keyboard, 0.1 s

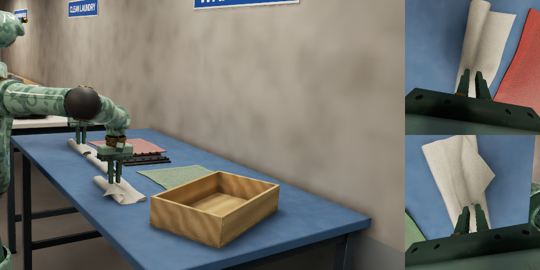R -271 456 1419, -1 100 0, -84 -1 -54, 14. L -532 455 1957, 1 100 0, 84 -1 54, 14. Base. Camera 496, 1 20 98, 100 -6 0

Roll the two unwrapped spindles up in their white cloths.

R> a4 r3 s3 L> a4 r3 s2
